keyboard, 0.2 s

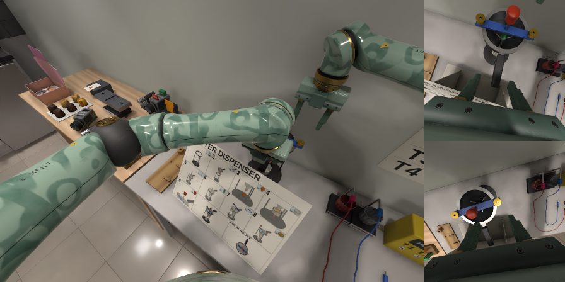R 288 340 398, 0 100 1, 81 0 -59, 60. L 153 400 315, 23 91 36, 85 0 -53, 59. Base. Head 0 47. Camera 1539, 0 73 68, 100 0 0

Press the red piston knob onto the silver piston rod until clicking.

R> d31 r15 s36 L> a38 r17 w5 z6
